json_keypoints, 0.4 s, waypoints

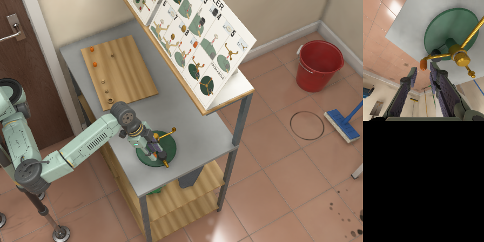R 574 -447 129, 24 -35 -90, 79 61 -3, 30. Base. Camera 175 -1109 1601, 33 41 -85, 80 -60 2
{"arm": {"points": [544.7, -404.7, 237.1, 553.9, -462.4, 129.4, 593.3, -431.7, 127.9]}, "base": [0.0, 0.0, 0.000]}

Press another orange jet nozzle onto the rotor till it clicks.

{"arm": {"points": [545.5, -347.6, 260.3, 559.8, -405.4, 152.8, 598.5, -369.2, 151.5]}, "base": [0.0, -0.1, 0.000]}
